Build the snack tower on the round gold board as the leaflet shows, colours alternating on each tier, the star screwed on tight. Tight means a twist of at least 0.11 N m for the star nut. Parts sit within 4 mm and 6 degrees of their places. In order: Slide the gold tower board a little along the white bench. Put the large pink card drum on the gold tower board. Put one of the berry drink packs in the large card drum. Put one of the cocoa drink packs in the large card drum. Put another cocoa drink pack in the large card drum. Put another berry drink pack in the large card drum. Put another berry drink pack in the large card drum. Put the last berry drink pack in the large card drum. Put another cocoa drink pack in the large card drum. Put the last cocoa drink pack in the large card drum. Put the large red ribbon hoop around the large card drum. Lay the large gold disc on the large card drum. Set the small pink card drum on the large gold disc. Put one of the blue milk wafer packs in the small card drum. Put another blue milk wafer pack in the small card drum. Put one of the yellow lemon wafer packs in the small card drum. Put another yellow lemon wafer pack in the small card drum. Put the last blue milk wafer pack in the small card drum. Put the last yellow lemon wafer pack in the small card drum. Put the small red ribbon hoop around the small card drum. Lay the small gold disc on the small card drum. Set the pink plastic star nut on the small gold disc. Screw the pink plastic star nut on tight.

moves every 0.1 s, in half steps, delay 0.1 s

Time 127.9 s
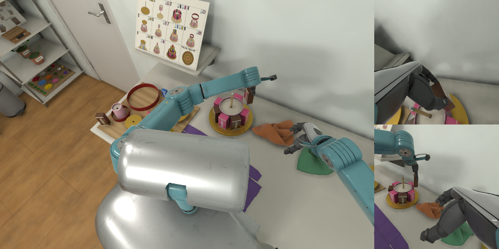C556 R569674342463591520548500588081t515498624i521595626m504595625e601653245 L552694426525597504517500402027t515483624i515427625m506455563e473654381

L500500500
L500500500
hold
hold
L502526501500500503500
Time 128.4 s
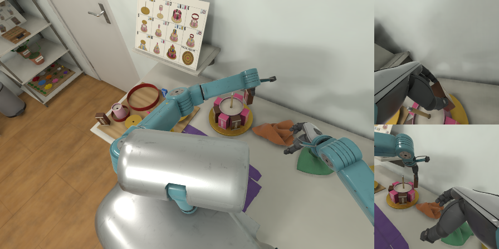C556 R569673342463590520548500588081t515498624i521595626m504595625e601653245 L552695426525597505517500402027t515483624i515427625m506455563e473654381

L502554504499500507500
L500574503
L499578502
L498578499500500500500
L498570499
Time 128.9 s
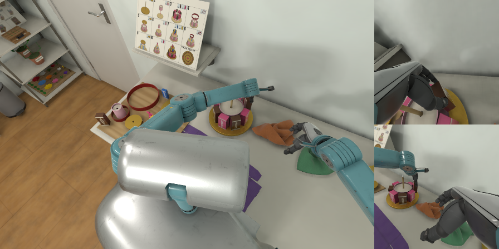C556 R569674342463590520548500588081t515498624i521595626m504595625e601653245 L552712427522598504517500402027t515483624i515427625m506455563e475660378

L494550498
L488526498
L488510498501500498500
L493504499500500497500
hold
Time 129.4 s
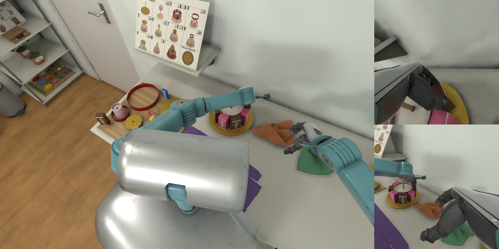C556 R569673342463590520548500588081t515498624i521595626m504595625e601653245 L550721426522597504517500402027t515483624i515427625m506455563e475665375

hold
L500502500t502484497i502515497
Lt500495499i500505499
Lt500501500i500499500
Lt500501500i500499500
Lt500502500i500498500
Lt500502500i500498500
Lt500504500i500495500m500500502
Lt500503500m500501506
Lt500501500m500502507
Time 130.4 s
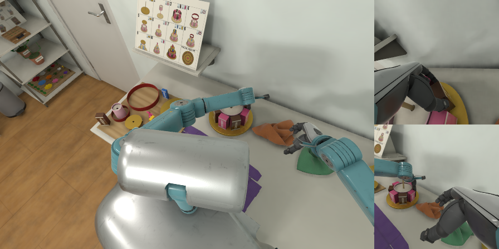C556 R569674342463590520548500588081t515498624i521595626m504595625e601653245 L550721426523597504517500402034t515487624i515421625m506456564e474665376

Li500498500m500501507
L500498500m500500505
L500486500e496488507
L502470501m500499502
L502452501
